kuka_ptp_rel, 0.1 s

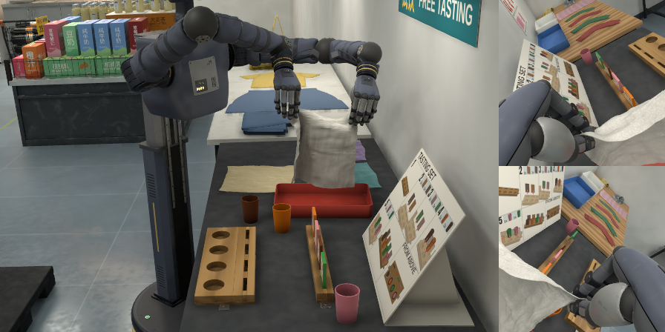R joints 121 6 -111 102 83 -100 131, 510 -33 319, 11 -12 -99, 72 -67 16, 0, tips 14 40 125, 22 49 125, 4 49 127, -12 47 121, -28 49 109. L joints 89 31 -82 68 112 -58 -17, 649 70 297, -13 -24 -96, -61 79 -12, 0, tips 14 -37 125, 20 -49 125, 4 -46 125, -13 -47 121, -27 -49 109. Torso joints 734. Base. Camera 1505 -1403 785, -61 71 -35, 77 64 -4

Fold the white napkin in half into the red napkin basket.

R: PTP_REL {A1 -0.26, A2 -0.03, A3 0.02, A4 -0.02, A5 0.13, A6 0.07, A7 -0.15}
L: PTP_REL {A1 -0.04, A2 -0.12, A3 0.46, A4 0.06, A5 -0.32, A6 -0.37, A7 -2.91}
